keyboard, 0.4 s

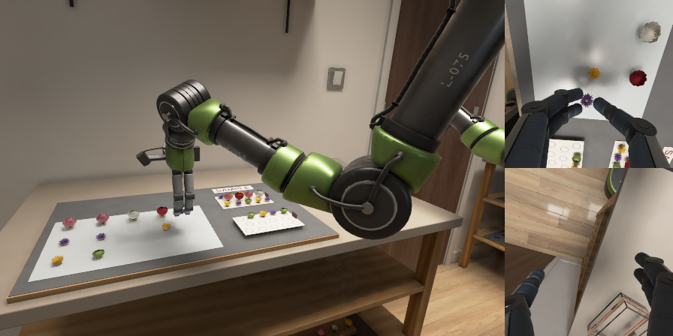R 557 214 953, 0 100 -1, -70 0 -71, 123, tips 0 -71 145, 12 70 146, -12 70 146. L -147 267 601, 0 100 0, -38 0 92, 13, tips 0 15 145, 12 -16 147, -12 -16 146. Base. Camera 337, 1 28 96, 100 -4 0

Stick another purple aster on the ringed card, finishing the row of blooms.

L> d89 f6 w28 x13
